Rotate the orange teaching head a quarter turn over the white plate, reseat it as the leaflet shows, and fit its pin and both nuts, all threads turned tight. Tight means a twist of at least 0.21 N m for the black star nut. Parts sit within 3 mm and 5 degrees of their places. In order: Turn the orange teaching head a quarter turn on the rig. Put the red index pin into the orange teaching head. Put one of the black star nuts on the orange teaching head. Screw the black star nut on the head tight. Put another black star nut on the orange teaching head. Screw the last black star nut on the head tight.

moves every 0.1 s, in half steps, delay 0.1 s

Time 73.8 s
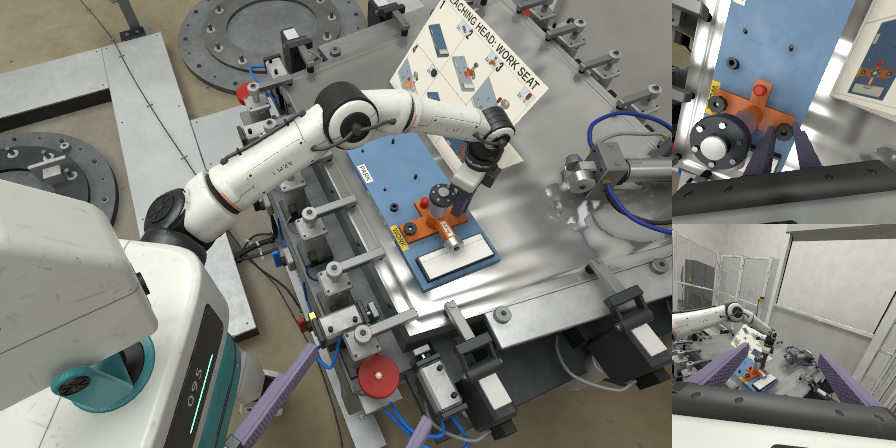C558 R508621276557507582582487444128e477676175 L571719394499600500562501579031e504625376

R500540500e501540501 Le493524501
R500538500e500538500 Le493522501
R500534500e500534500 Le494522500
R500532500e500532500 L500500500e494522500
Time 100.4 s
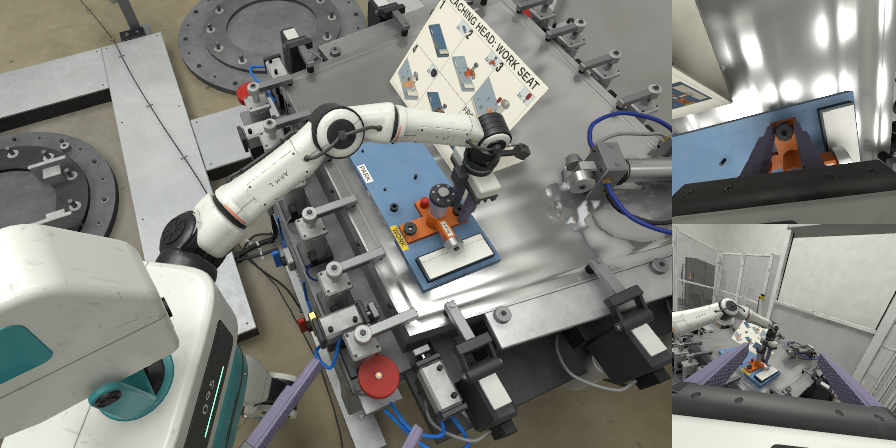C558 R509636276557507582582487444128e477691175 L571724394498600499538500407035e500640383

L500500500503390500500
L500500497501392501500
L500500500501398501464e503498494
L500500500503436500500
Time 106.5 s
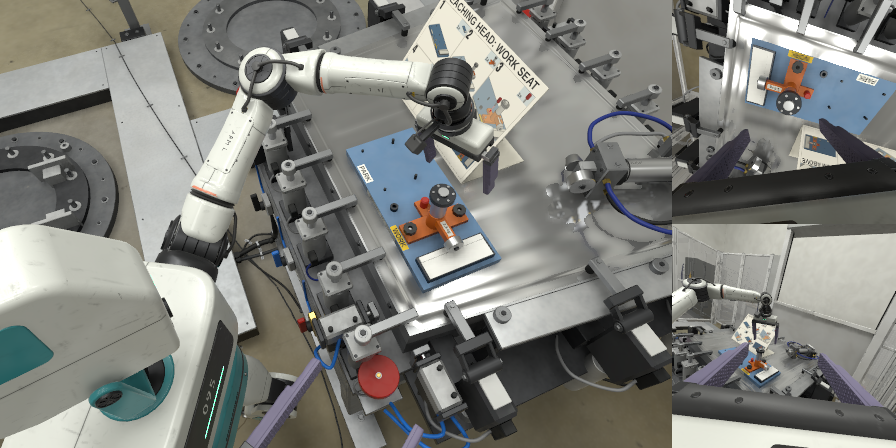C558 R509636276557507582582487444128e477691175 L562681390527596510429513569128e472628402

hold
hold
hold
hold
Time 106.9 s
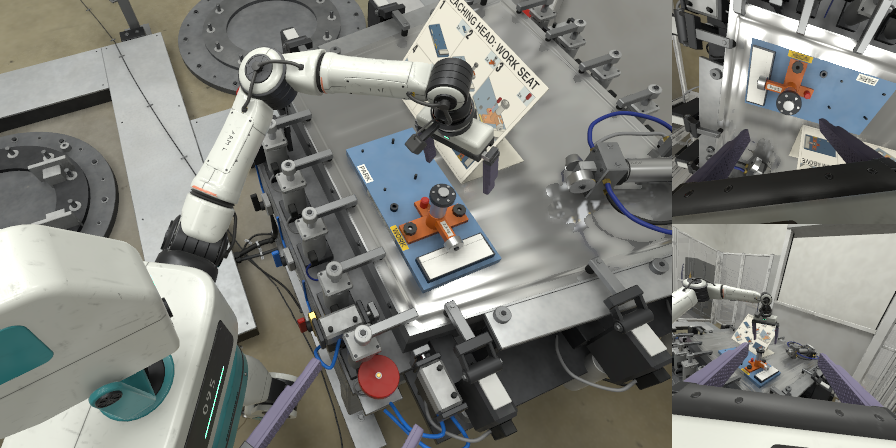C558 R509636276557507582582487444128e477691175 L562681390527596510429513569128e472628402

hold
hold
hold
hold
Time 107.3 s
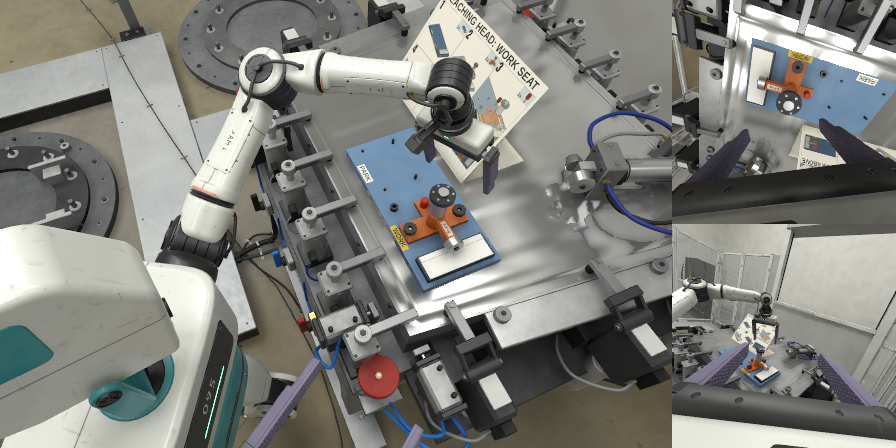C558 R509636276557507582582487444128e477691175 L562681390527596510429513569128e472628402

done
